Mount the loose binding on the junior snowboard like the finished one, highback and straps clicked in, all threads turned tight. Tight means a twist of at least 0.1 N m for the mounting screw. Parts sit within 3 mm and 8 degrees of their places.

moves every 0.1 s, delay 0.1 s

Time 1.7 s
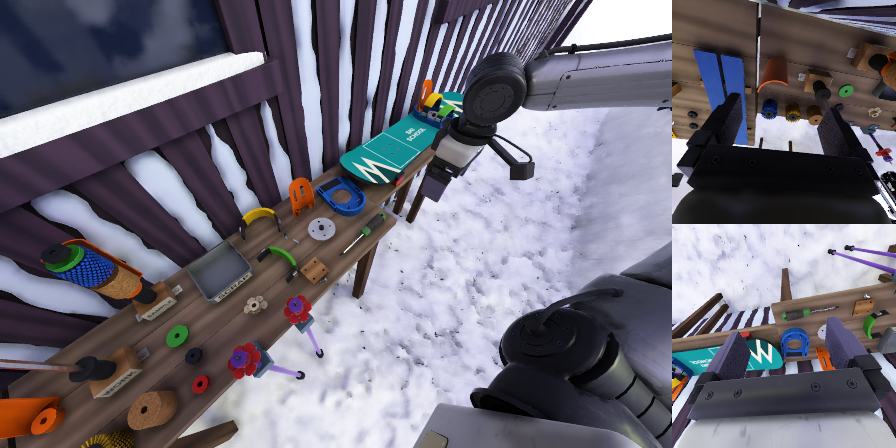C554 R557583337500600500429500429094e628519300 L351587248500600500570500571094e388552176 E455555

hold
R500497500 L500497500
R500490500e500491500 L500490500e500491500
R500482500e500482500 L500482500e500482500
R500476501e500476500 L500476501e500476500
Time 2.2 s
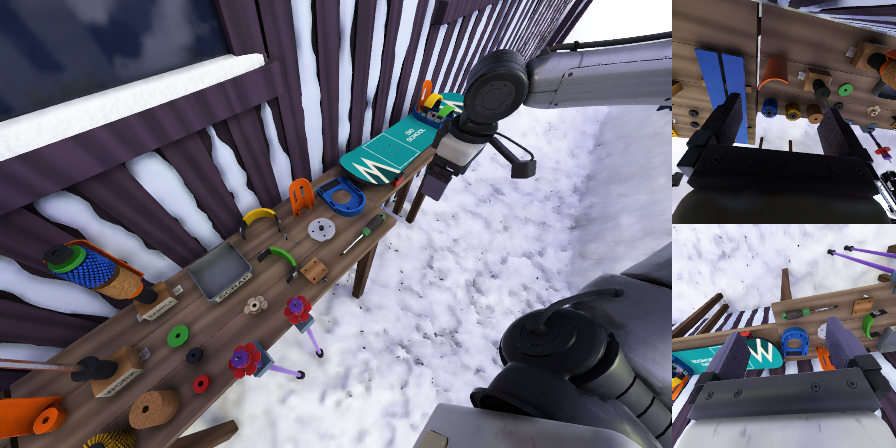C554 R557582337500600500429500429094e628519300 L351586247500600500570500571094e388551176 E455555

R500475500e500476499 L500475500e500476500
R500477500e500477500 L500477500e500477500
R500483500e500480502 L500483500e500481500
Le500489499
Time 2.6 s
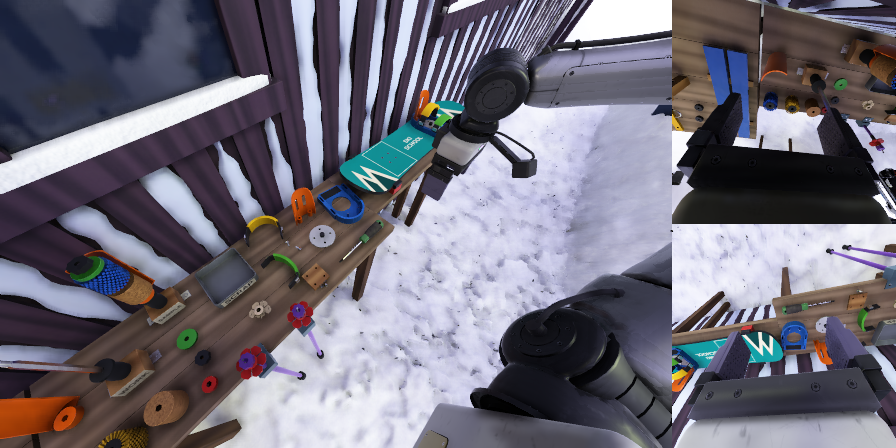C554 R557582337500600500429500429094e628520300 L351586248500600500570500571094e389552176 E455555

L500499500
hold
hold
hold
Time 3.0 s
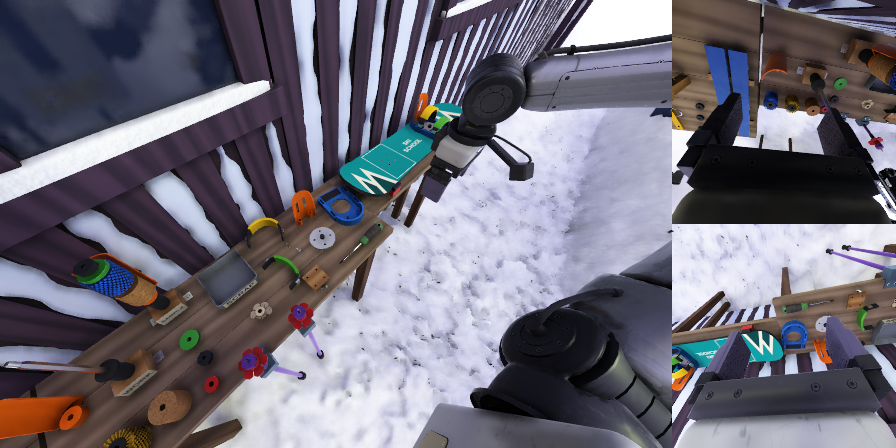C554 R557583337500600500429500429094e628520301 L351587247500600500570500571094e388552176 E455555

hold
B500496500
B500488500
B500478500
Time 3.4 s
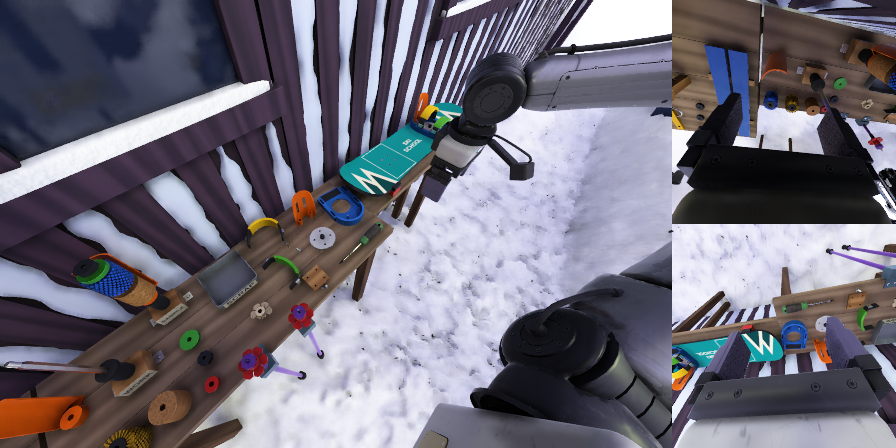C554 R557583337500600500429500429094e628520301 L351587247500600500570500571094e389551176 E455555

B500469500
B500461500
B500454500
B500447500
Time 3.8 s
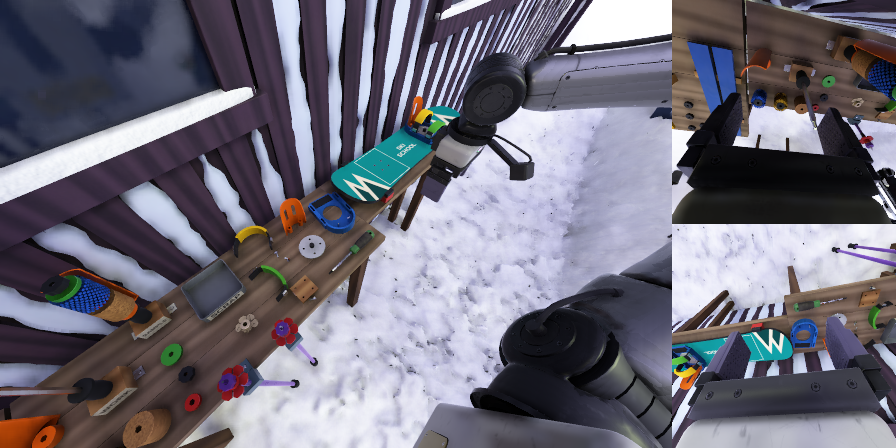C554 R557583337500600500429500429094e627520299 L351587248500600500570500571094e387551174 E455555

R501499501 B500441500
B500436500
B500432499
L500500500 B501429499
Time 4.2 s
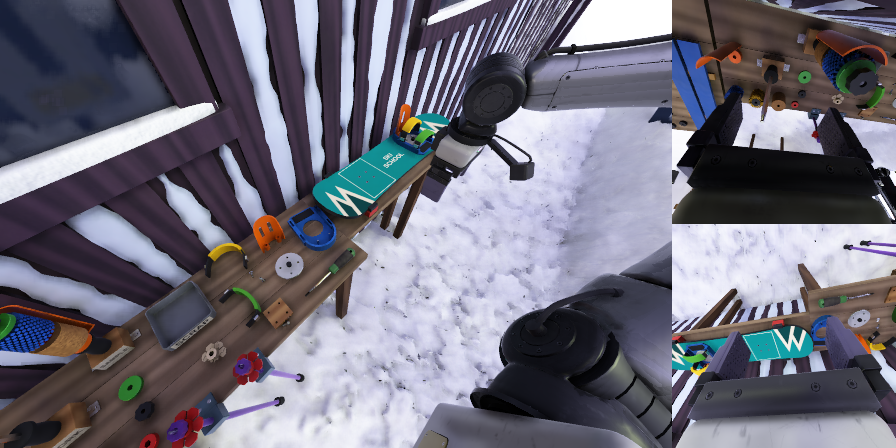C554 R557583337500600500429500429094e626520298 L351587248500600500570500571094e386551173 E455555

B501427500
B500427500
B500427500
B500428500
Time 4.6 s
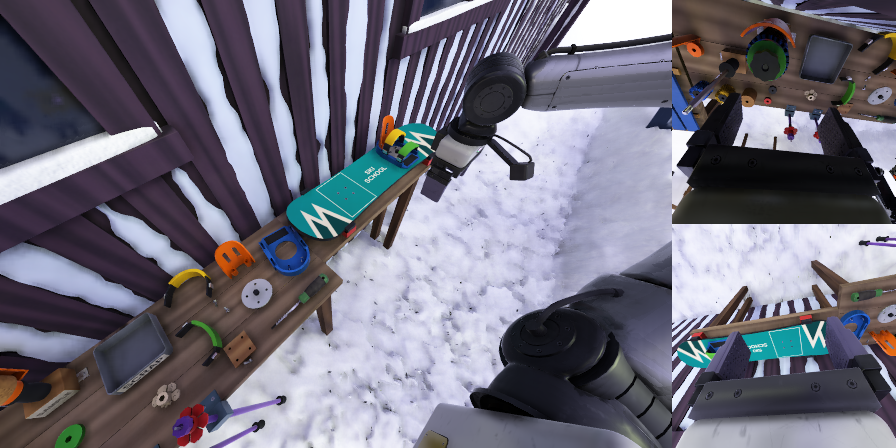C554 R557583337500600500429500429094e625520298 L351587248500600500570500571094e386551173 E455555

B500430500
B500434500
B501439500
B500464500
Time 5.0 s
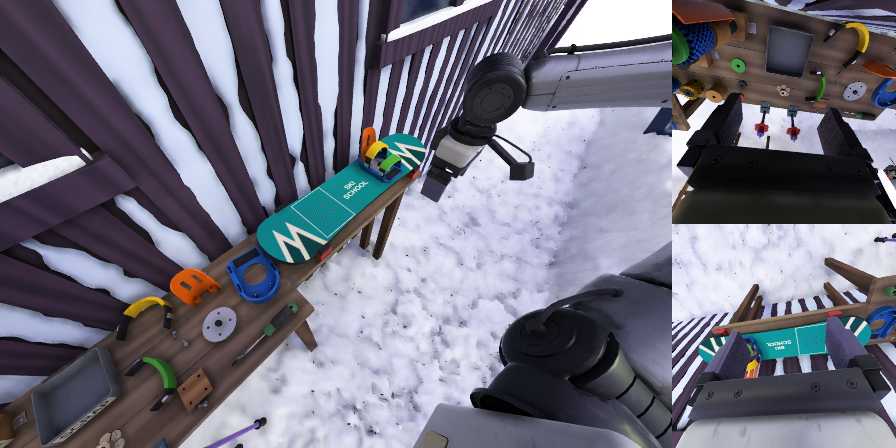C554 R557583337500600500429500429094e626520298 L351587248500600500570500571094e386552173 E455555

hold
hold
hold
hold
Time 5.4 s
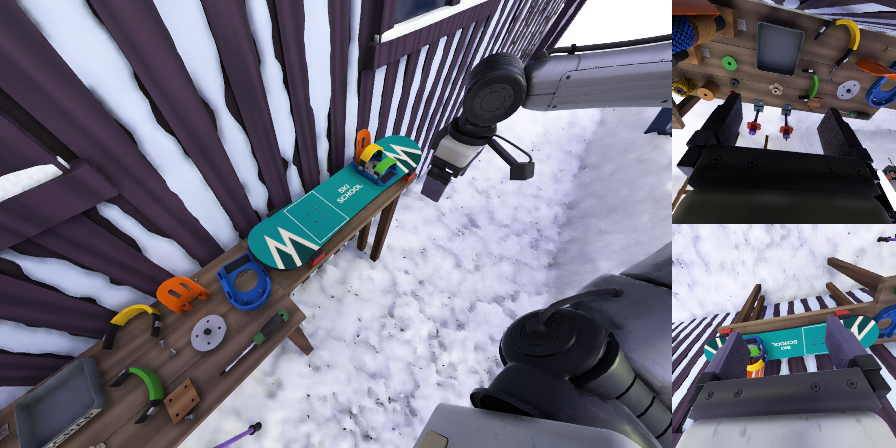C554 R557583337500600500429499429094e629520301 L350587247500600499570501571094e389551177 E455555

hold
hold
hold
hold
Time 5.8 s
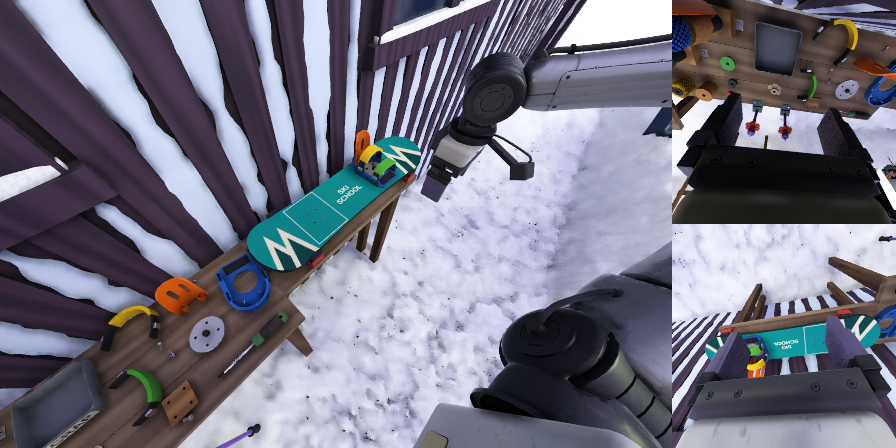C554 R557583337500600500429500429094e628520301 L351587247500600500570500571094e389551176 E455555

hold
hold
hold
hold
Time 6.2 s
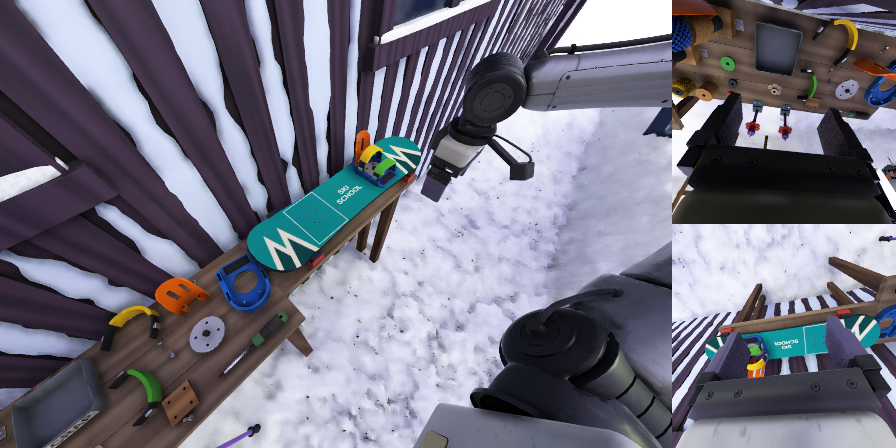C554 R557583337500600500429500429094e628520301 L351587248500600500570500571094e388551176 E455555

hold
E501500
E516500
E544501
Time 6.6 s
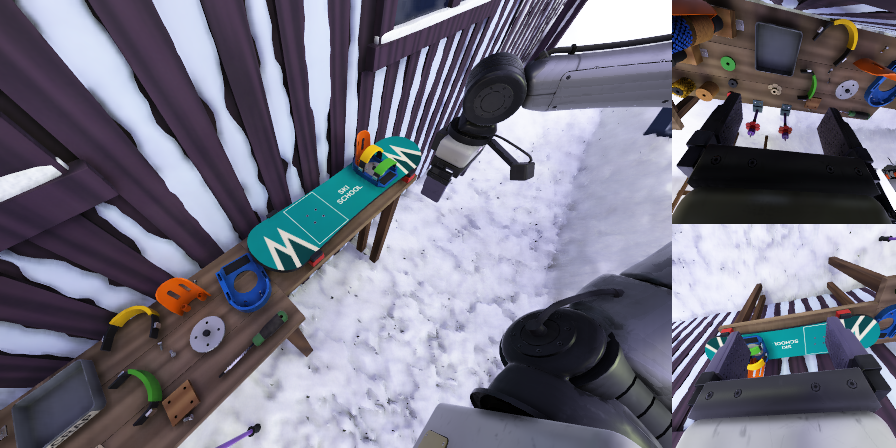C554 R557583337500600500429500429094e628520300 L351587248500600500571500571094e388551176 E455555

E579501
E607501
E619501
E612501
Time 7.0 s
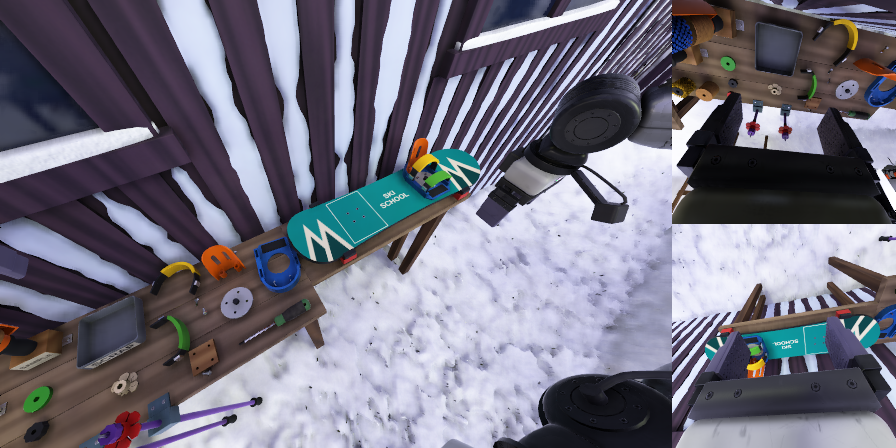C554 R587583314500600500411500455094e643519257 L363587294500600500589500545094e376551214 E473555

E586501
hold
hold
hold
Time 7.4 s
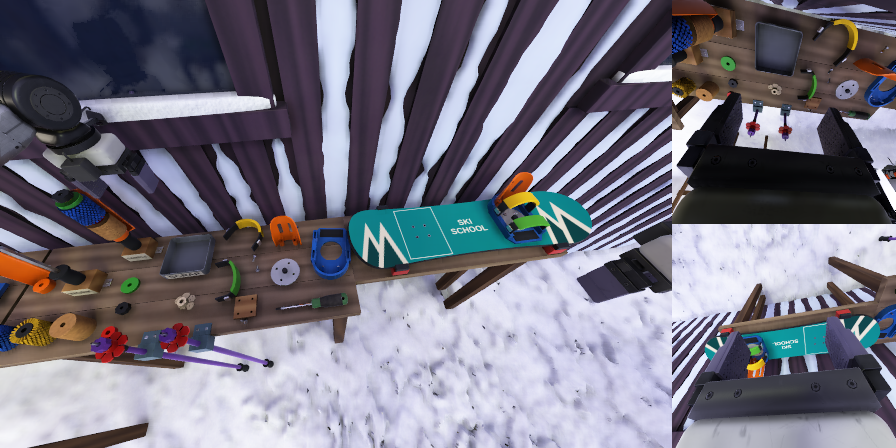C555 R609583280500600500401500488094e642519207 L392587338500600500599500512094e377551258 E493555

hold
hold
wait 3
R500501500500499501500
R500503500500497502500
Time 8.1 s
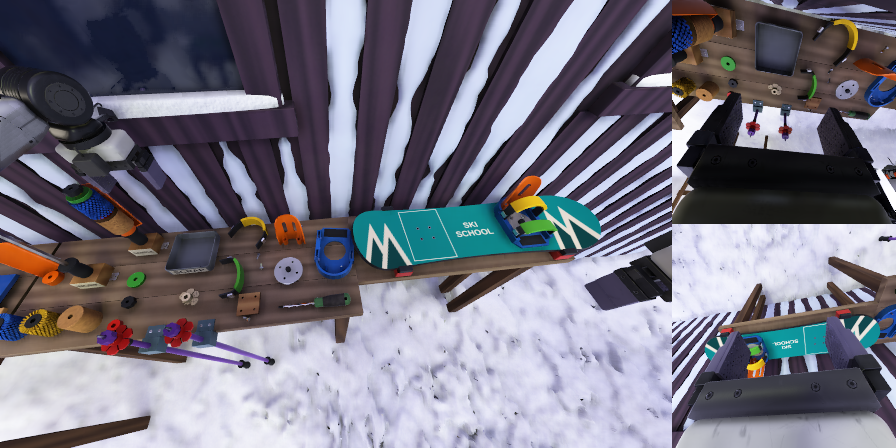C555 R610583278500600500401500490094e642519205 L393587339500600500599500510094e377551260 E494555

R501506501500495503500e507512500
R501508502501493504500e510518500
R500511502501490505500e512523501
R499513503501488506500e514527502
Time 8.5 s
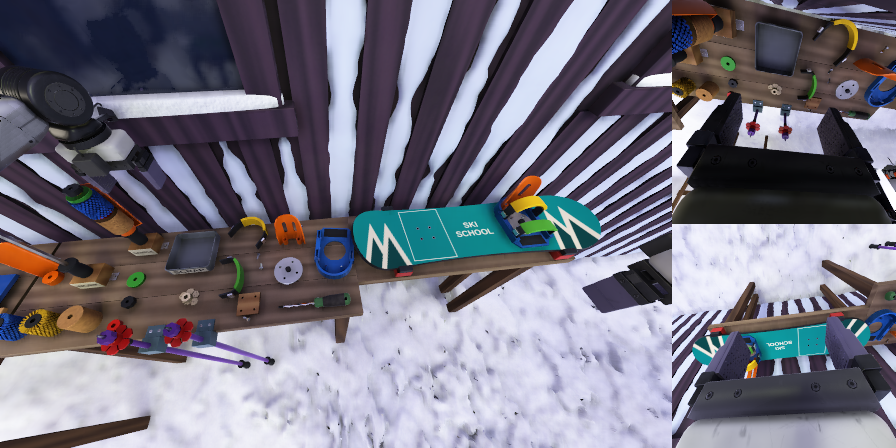C555 R610585279495600501402495482094e644524205 L393587339500600500599500510094e377551260 E494555

R497516505502485508500e515533505
R494519507502482509500e515537508
R490521508503479509500e514541512
R485522510504476509500e513545516
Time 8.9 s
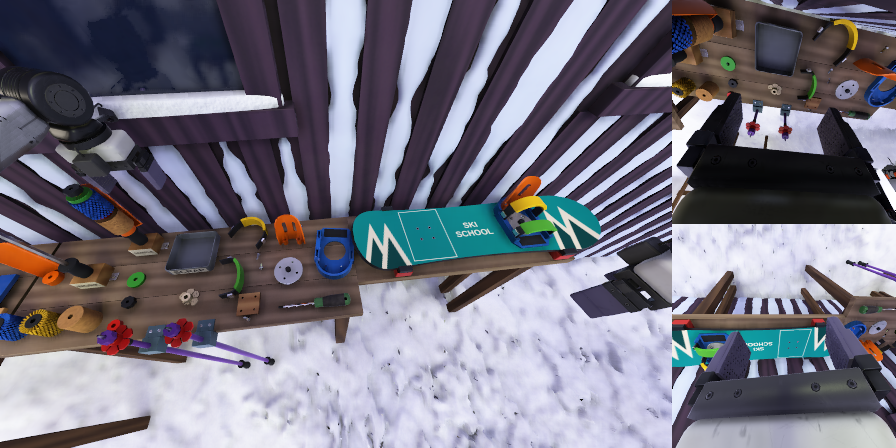C555 R609593281483599500410485459094e650537207 L393587339500600500599500510094e377551260 E494555

R480522513505474509500e510546523
R475522516505471509500e508547528
R470521517506468509500e504546534
R464519519508466508500e499544539
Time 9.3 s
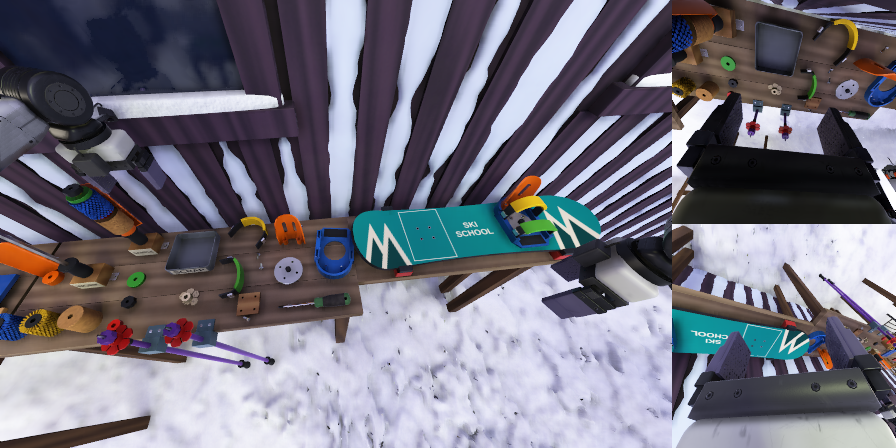C555 R600602287470596498435479427094e655556215 L393587339500600500599500510094e377551260 E494555

R459516520509464507500e495541545
R455513520510462506500e489535550
R451509520511460505500e484527553
R449506518511460503500e479521555
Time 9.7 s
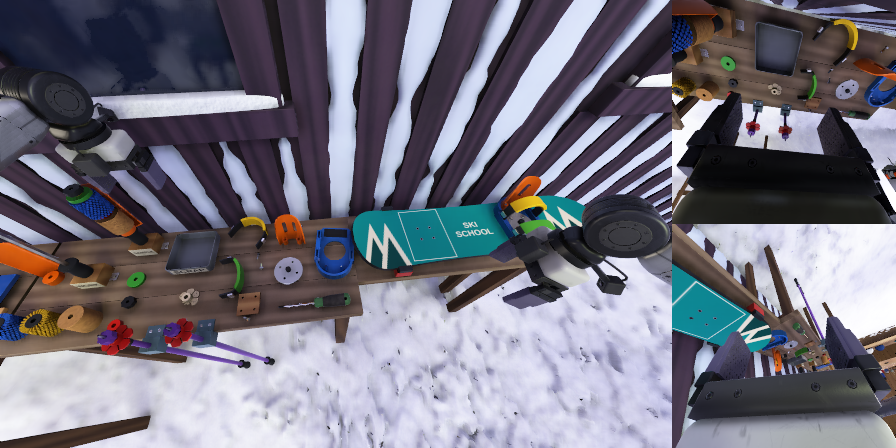C555 R585608294464593493477484404094e653573234 L393587339500600500599500510094e377551260 E494555

R449503516511460502500e474515556
R449500514512460501500e471506554
R450497512512460499500e468499553
R452494510512461497500e466493550
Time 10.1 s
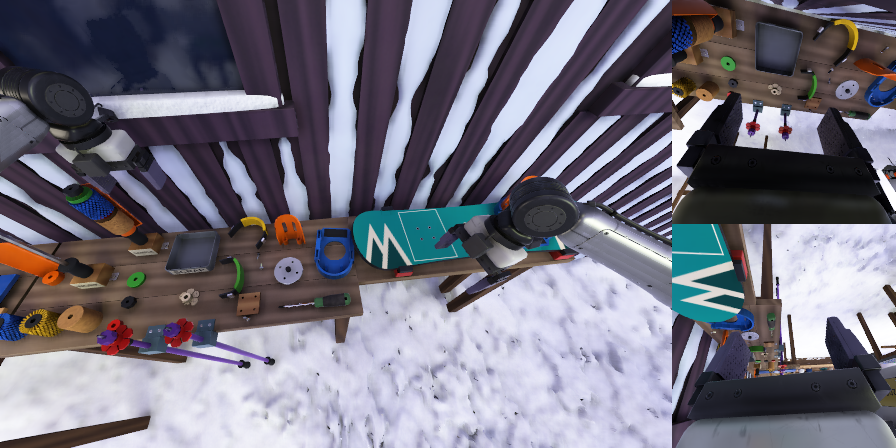C555 R561609301468594488541502409094e643579257 L393587339500600500599500510094e377551260 E494555

R455493508512462496500e464489546
R459493506511464495500e464484541
R463493503510467494500e466481535
R467493502509470494500e467480530
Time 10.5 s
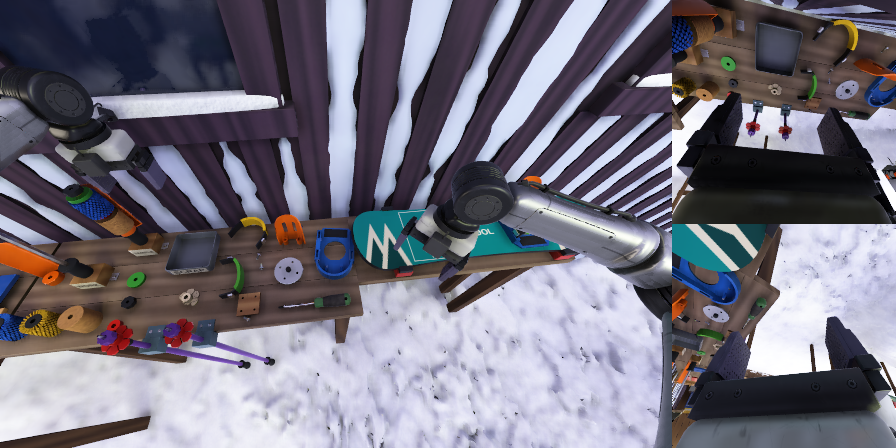C555 R543606305481598489582510444094e628574276 L393587339500600500599500510094e377551260 E494555

R472492502508474494500e470479524 Le500497500
R477495502507477493500e473482520
R481495501506481494500e475484516
R485495500505484495500e479485512
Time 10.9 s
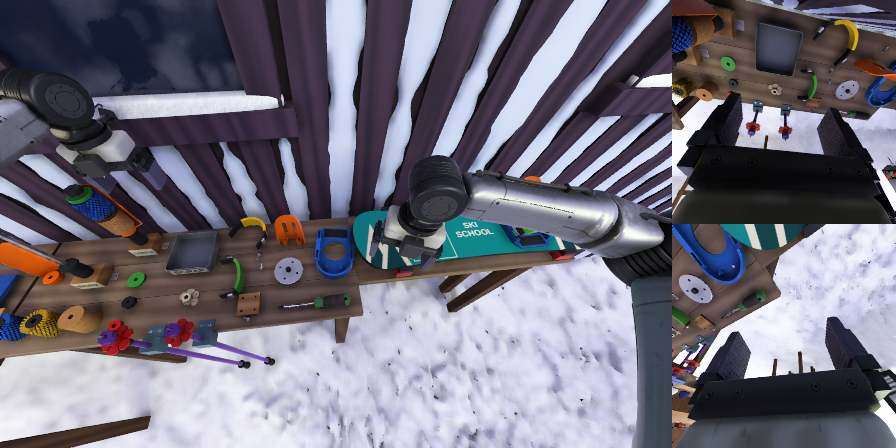C555 R533604305492600494597506475094e615567287 L393587339500600500599500510094e377551260 E494555

R489496500504488496500e485487508
R492497500503492497500e490489505
R496499500502495498500
hold
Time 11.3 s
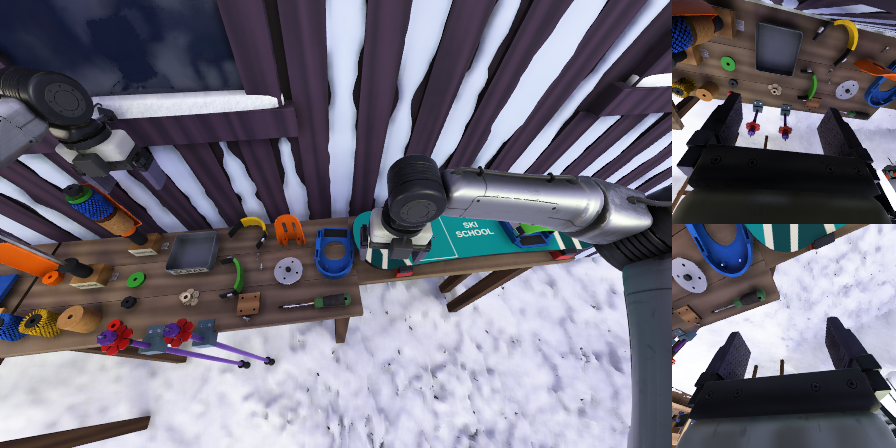C555 R528602305500600500600500494094e608561291 L393587339500600500599500510094e377551260 E494555

hold
hold
R495506504500501500460
R488513508500501500460
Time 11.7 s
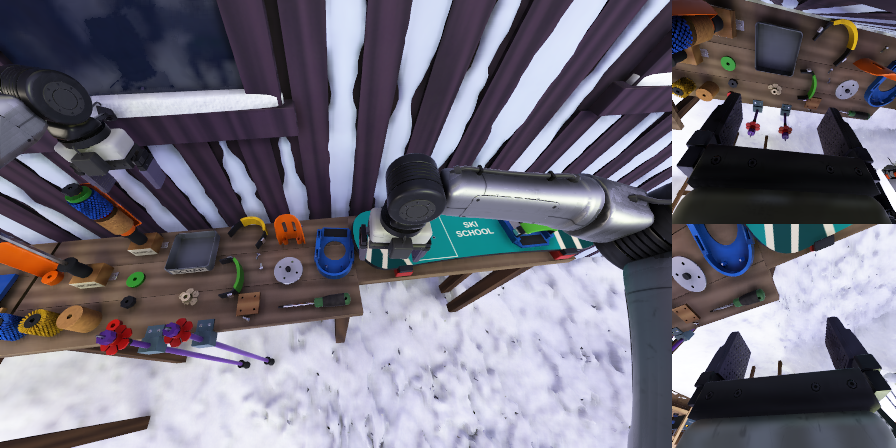C555 R527602305500600500600500496094e608560291 L393586339500600500599500510094e378551260 E494555

R478523515500500500460
R471531522
R466537526500500500460
R465539527500500500460
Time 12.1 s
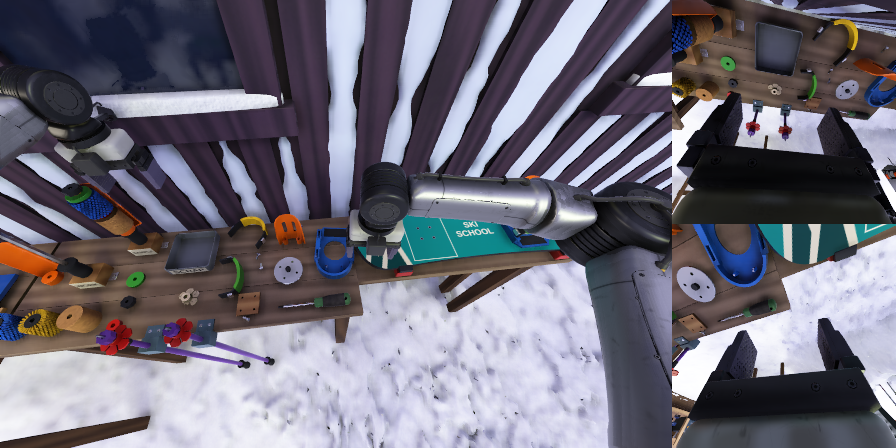C555 R518612313500600500600500495072e600565296 L393587339500600500599500510094e378551260 E494555

R464540527500500500465
R464539527
R463539527e457519508
R464539527e457520505
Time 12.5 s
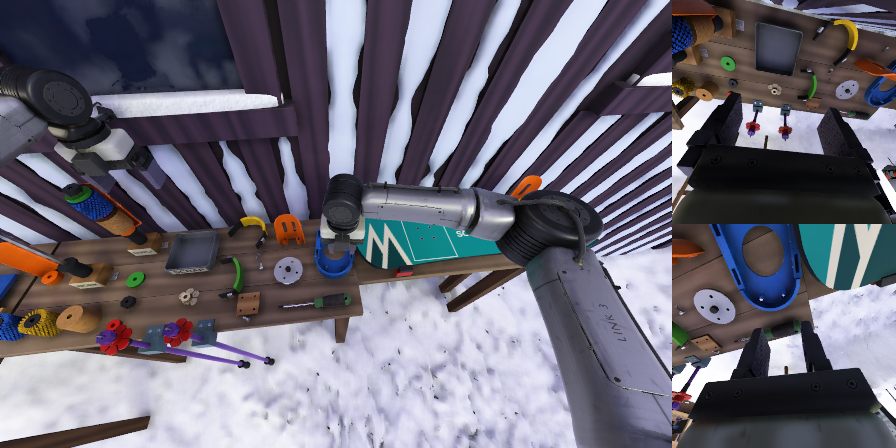C555 R503628324501600499600499495036e583574301 L393587339500600500599500510094e378551260 E494555

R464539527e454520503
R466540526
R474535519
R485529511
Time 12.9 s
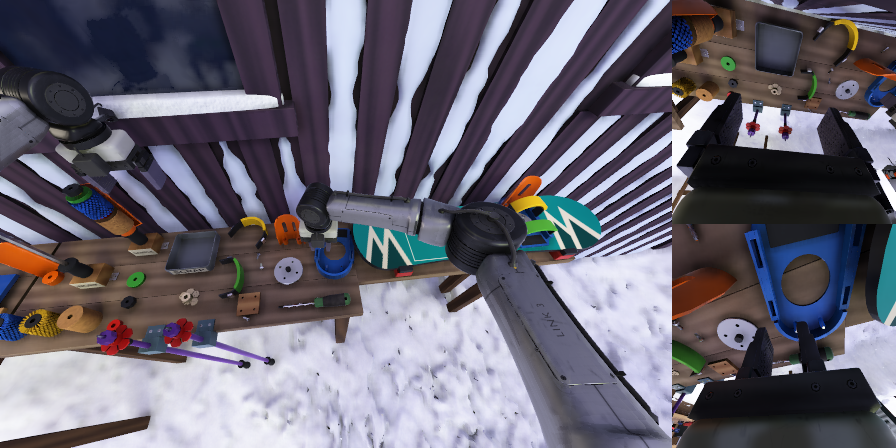C555 R489645334501600499600499495032e564583302 L393587339500600500599500510094e378551260 E494555

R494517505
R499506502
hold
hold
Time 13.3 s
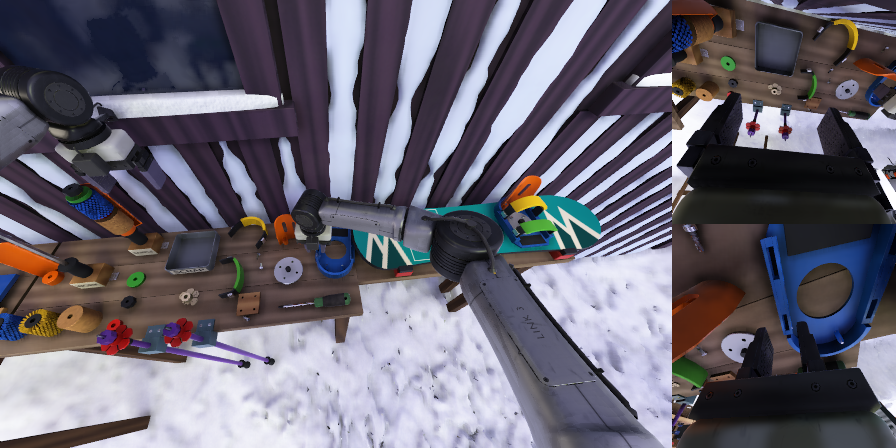C555 R486651336500600499600499495032e558588302 L393587339500600500599500510094e377551260 E494555

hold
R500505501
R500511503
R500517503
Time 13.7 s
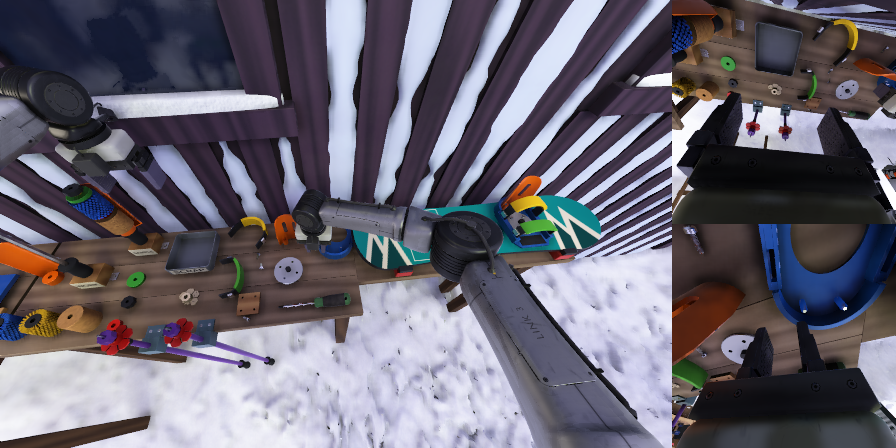C555 R486652337500600500600500495032e558588301 L393587339500600500599500510094e377551260 E494555

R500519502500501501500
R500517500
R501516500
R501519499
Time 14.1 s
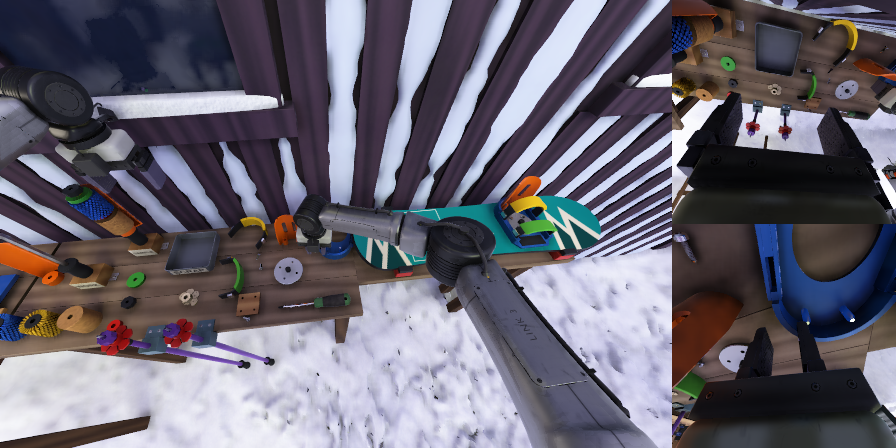C555 R486656338500600500600500494032e557591301 L393587339500600500599500510094e377551260 E494555

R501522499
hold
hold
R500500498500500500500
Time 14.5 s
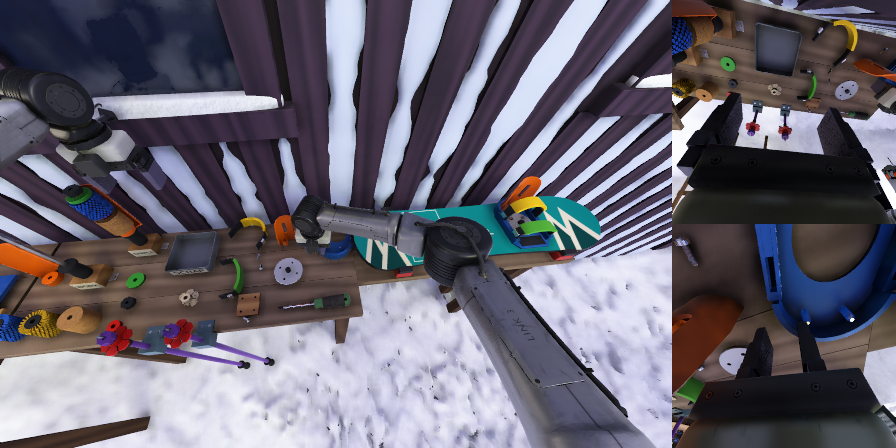C554 R486657338502600502600498494033e555591300 L393587340500600500599500510094e377551260 E494555

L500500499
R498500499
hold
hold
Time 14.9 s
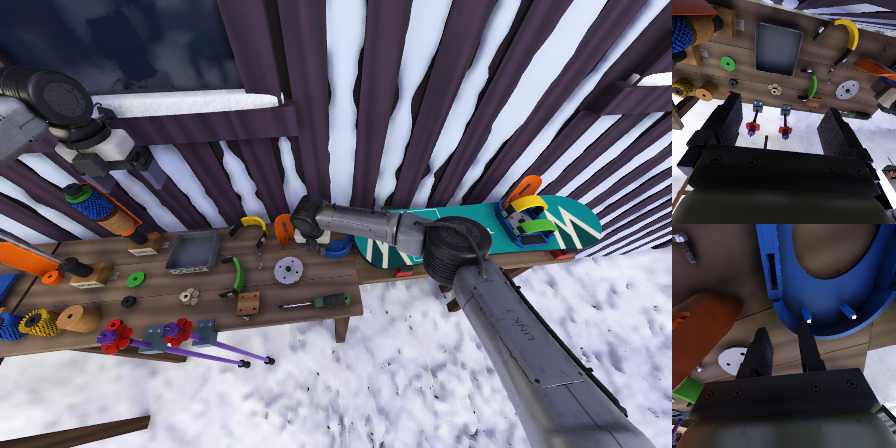C555 R486656338503600502600497494032e555591301 L393587339500600500599500510094e378551260 E494555

R500496500
R500490499
R500480499
R501475500
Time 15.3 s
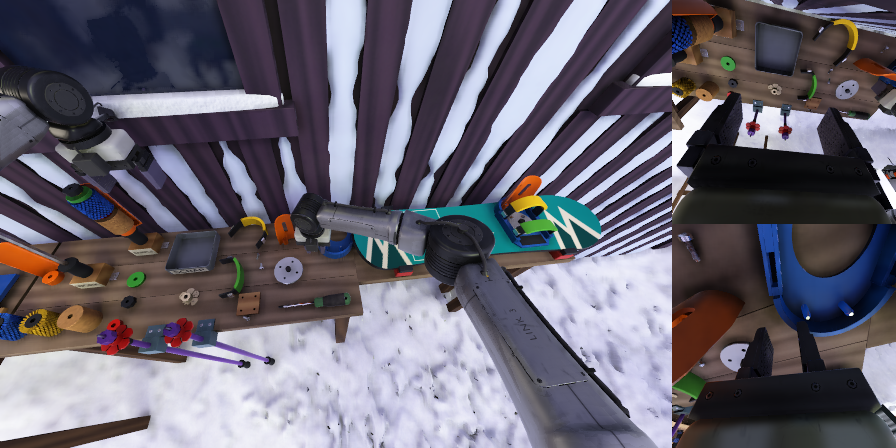C555 R486654337502600501600498494032e556590301 L393587339500600500599500510094e378551260 E494555

R504480509499503501500
R508490522499506502500
R505497536499507503500
R499501543499505502500
